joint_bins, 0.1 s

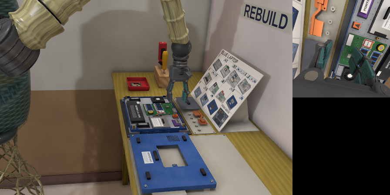R joints 131 12 3 100 -24 -36 -41, 748 -302 72, -5 -6 -100, -81 58 1, 56. Torso joints 690. Camera -240 -1053 607, 66 63 -40, 71 -71 5

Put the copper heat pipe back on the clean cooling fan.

128 131 124 126 126 126 124 128 128
